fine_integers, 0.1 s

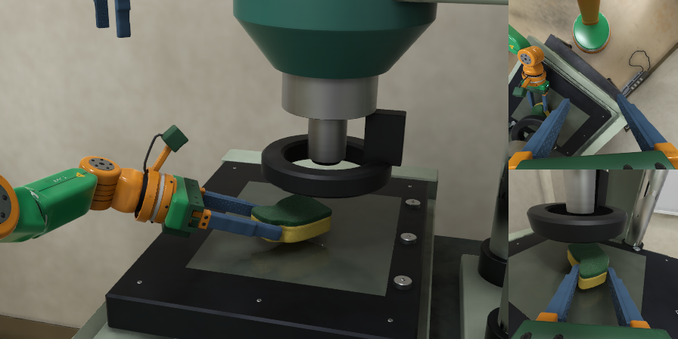R 442 -259 36, 90 -30 -32, -33 -94 -3, 45. L 329 -12 270, 0 0 -100, 0 100 0, 80. Camera 24 -950 425, 46 81 -36, 87 -50 1
44174,-25885,3570,23834,-4329,17248,4475,32934,-1214,27037,26,-31397,-19,8000

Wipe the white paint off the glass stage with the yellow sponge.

44585,-30487,3218,22910,-6047,16450,4233,32942,-1182,27033,28,-31405,-8,8000
